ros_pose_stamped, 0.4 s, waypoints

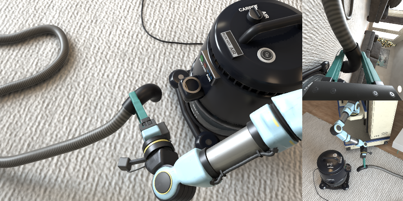R 785 -127 269, 94 -15 -31, 32 3 95, 45. Camera 527 9 896, 35 -25 -90, -51 -86 4
pose: {position: {x: 0.7852, y: -0.1273, z: 0.2692}, orientation: {x: 0.595, y: 0.550, z: 0.361, w: 0.463}}
gripper: {position: 0.0451}

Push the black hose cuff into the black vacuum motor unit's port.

pose: {position: {x: 0.7768, y: -0.1598, z: 0.3040}, orientation: {x: 0.612, y: 0.524, z: 0.383, w: 0.451}}
gripper: {position: 0.0320}
